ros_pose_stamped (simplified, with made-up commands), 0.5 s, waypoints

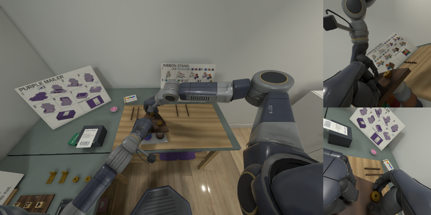R 510 -17 165, 0 -1 -100, 72 69 -1, 32, tips 15 23 124, 24 70 126, 6 70 126, -10 41 64, -22 40 58. L 429 -7 154, 51 -30 -81, -70 40 -59, 0, tips 21 -44 80, 17 -50 125, 6 -44 75, -10 -40 66, -23 -38 59. Base. Camera 109 -12 642, 67 -10 -73, -15 -99 0
right_pose: {position: {x: 0.5105, y: -0.0172, z: 0.1648}, orientation: {x: 0.392, y: 0.920, z: -0.006, w: 0.004}}
right_gripper: {position: 0.0316}
right_thumb: {thumb_x: 0.0147, thumb_y: 0.0235, thumb_z: 0.1243}
right_index: {index_x: 0.0237, index_y: 0.0697, index_z: 0.1259}
right_middle: {middle_x: 0.0058, middle_y: 0.0703, middle_z: 0.1255}
right_ring: {ring_x: -0.0099, ring_y: 0.0411, ring_z: 0.0641}
right_little: {little_x: -0.0215, little_y: 0.0397, little_z: 0.0581}
left_pose: {position: {x: 0.4292, y: -0.0067, z: 0.1540}, orientation: {x: -0.477, y: 0.822, z: -0.270, w: 0.155}}
left_gripper: {position: 0.0000}
left_thumb: {thumb_x: 0.0213, thumb_y: -0.0442, thumb_z: 0.0801}
left_index: {index_x: 0.0168, index_y: -0.0502, index_z: 0.1251}
left_middle: {middle_x: 0.0059, middle_y: -0.0436, middle_z: 0.0747}
left_ring: {ring_x: -0.0098, ring_y: -0.0403, ring_z: 0.0660}
left_little: {little_x: -0.0227, little_y: -0.0385, little_z: 0.0594}
base: {forward: 0.0000, left: 0.0000, turn_left: 0.000}

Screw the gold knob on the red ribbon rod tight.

right_pose: {position: {x: 0.5128, y: -0.0169, z: 0.1652}, orientation: {x: 0.047, y: 0.999, z: -0.003, w: 0.004}}
right_gripper: {position: 0.0318}
right_thumb: {thumb_x: 0.0149, thumb_y: 0.0235, thumb_z: 0.1243}
right_index: {index_x: 0.0237, index_y: 0.0696, index_z: 0.1259}
right_ring: {ring_x: -0.0099, ring_y: 0.0401, ring_z: 0.0657}
right_little: {little_x: -0.0217, little_y: 0.0394, little_z: 0.0591}
left_pose: {position: {x: 0.4324, y: -0.0068, z: 0.1417}, orientation: {x: -0.477, y: 0.827, z: -0.257, w: 0.151}}
left_thumb: {thumb_x: 0.0210, thumb_y: -0.0439, thumb_z: 0.0798}
left_index: {index_x: 0.0167, index_y: -0.0475, index_z: 0.1242}
left_ring: {ring_x: -0.0102, ring_y: -0.0405, ring_z: 0.0656}
left_little: {little_x: -0.0227, little_y: -0.0385, little_z: 0.0593}
base: {forward: 0.0003, left: 0.0000, turn_left: 0.000}
